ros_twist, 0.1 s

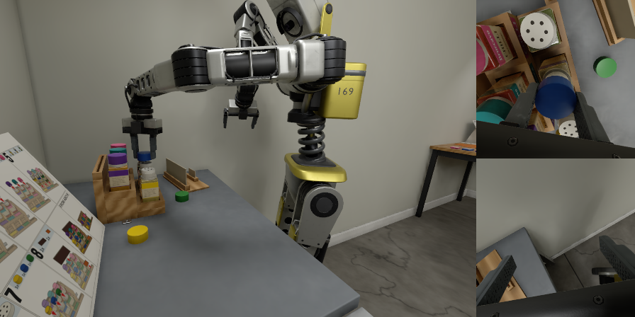R 254 -164 253, 12 -64 -76, -98 -19 0, 110. L 555 85 164, 0 0 -100, -100 0 0, 46. Base. Camera 219 773 344, 3 -97 -25, -100 -5 4

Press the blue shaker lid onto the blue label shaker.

right_twist: {linear: {x: 0.000, y: 0.000, z: 0.000}, angular: {x: 0.00, y: 0.00, z: 0.00}}
right_gripper: {position: 0.110}
left_twist: {linear: {x: -0.005, y: -0.001, z: -0.019}, angular: {x: -0.09, y: 0.00, z: 0.00}}
left_gripper: {position: 0.036}
cmd_vel: {linear: {x: 0.000, y: 0.000}, angular: {z: 0.00}}
